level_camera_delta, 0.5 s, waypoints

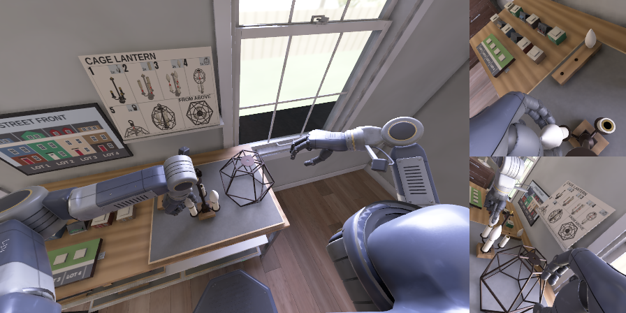R 222 392 349, -32 94 14, -86 -35 37, 36, tips 15 21 124, 23 72 125, 6 72 125, -10 40 66, -21 39 59. L -168 528 261, 33 93 15, 94 -34 4, 30, tips 15 -22 124, 24 -68 125, 6 -67 125, -9 -40 66, -21 -39 59. Base. Camera 705, 0 74 68, 100 0 0

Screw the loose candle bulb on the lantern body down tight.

R500500500500500500499t500500500i500500500m500500500r500500500l500500499 L500500503500615499483t501480495i499509498m499508498r499500495l501499495 B500500500
